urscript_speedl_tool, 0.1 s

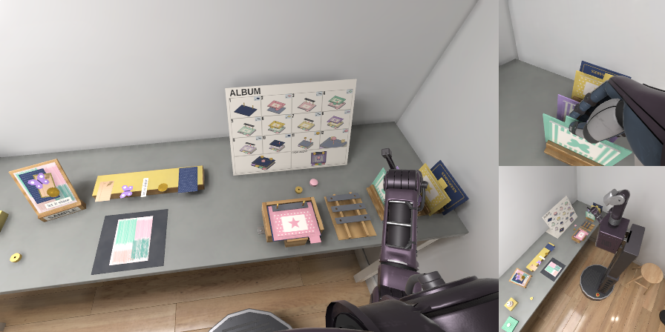R 423 604 393, -3 87 48, 99 -3 12, 1, tips 13 31 104, 20 44 106, 5 46 105, -8 34 55, -18 33 50. Base. Camera 1576, 0 81 59, 100 0 0

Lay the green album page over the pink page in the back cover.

speedl(in_tool([0.000, 0.000, 0.000, 0.00, 0.00, 0.00]), a=5)
rq_move(255)
set_thumb([0.000, 0.000, 0.000])
set_index([0.000, 0.000, 0.000])
set_middle([0.000, 0.018, 0.001])
set_ring([0.000, 0.000, 0.000])
set_little([0.000, 0.000, 0.000])
set_base([0.000, 0.000, 0.00])
